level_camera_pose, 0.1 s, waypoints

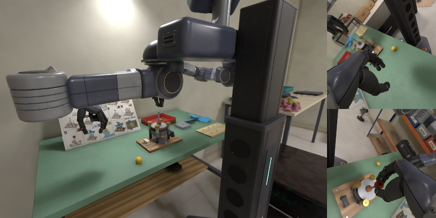R -16 176 769, 1 100 0, -31 1 -95, 16, tips 15 29 124, 23 60 125, 6 60 125, -10 42 56, -22 42 51. L -286 236 576, -1 100 0, -96 0 -28, 40, tips 15 -19 124, 24 -74 125, 7 -74 125, -10 -40 66, -22 -39 59. Base. Camera 388, 0 26 97, 100 2 0
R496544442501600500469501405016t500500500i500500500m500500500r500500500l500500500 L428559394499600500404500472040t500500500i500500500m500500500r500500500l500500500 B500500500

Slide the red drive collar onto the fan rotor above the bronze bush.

R493549441500600500468500405001t501513496i499494498m500494497r500499501 L428559394500600500404500473040
